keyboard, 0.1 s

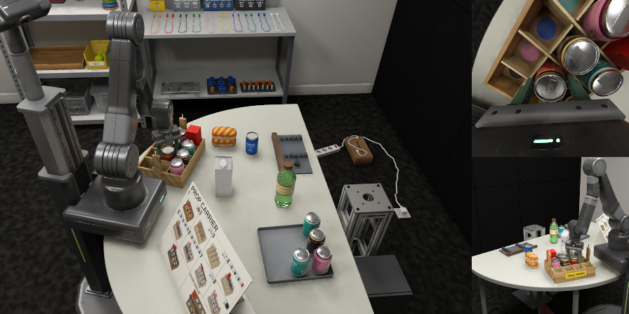R -275 1091 1292, 0 100 0, 89 0 46, 65. Base. Camera 1184, 1 65 76, 100 -2 0

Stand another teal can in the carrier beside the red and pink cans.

> r6
